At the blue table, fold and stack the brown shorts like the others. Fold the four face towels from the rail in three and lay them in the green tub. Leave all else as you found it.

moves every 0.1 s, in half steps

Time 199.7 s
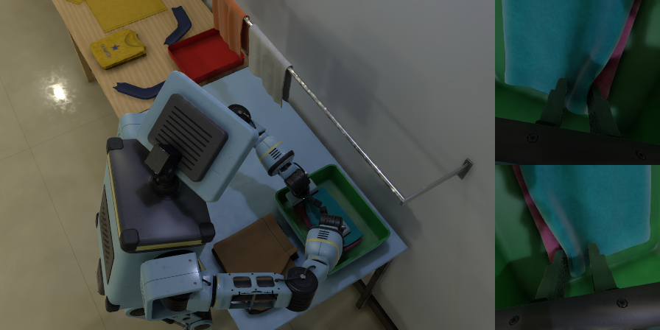C557 R582921439524596514583472549027e536840367 L557921481524596514417528452026e489849524

R493496498497500503500 L495494497497500505500
R483488490494500508500 L482486489495500510500
R475480486492500515500 L475480484491500513500
R473476485492500517500e503478497 L473478485490500515503
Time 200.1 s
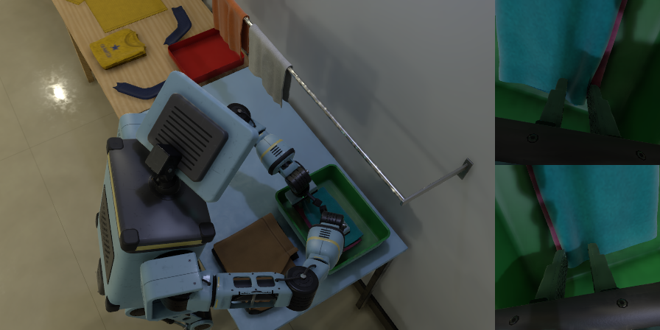C557 R579918437517598510584480550027e536838367 L554918479518598510416520451026e489848525

R475470486495500510508 L475470486495500512508
R480456487498500501500 L480456489501500502500
R482448489503500495506 L482448489503500495506e501470516
R485442490504500493500 L485444490504500493500
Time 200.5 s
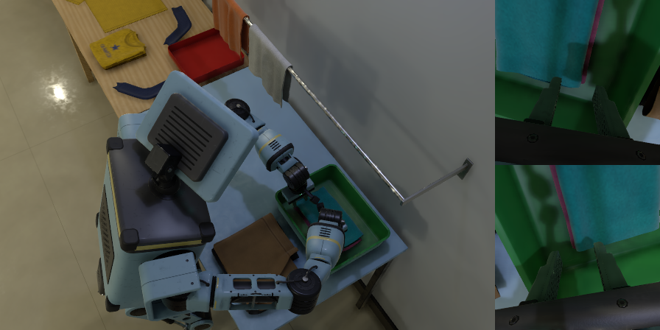C557 R574909435515598509585482550040e537831362 L549909477515598509415518450040e489843527

R488442493505500490507 L488442493507500490508
R495438497510500485500 L495438497508500485500
R499436498511500482508e498460463 L498436499510500483507
R499436498511500482500 L498436499511500482500
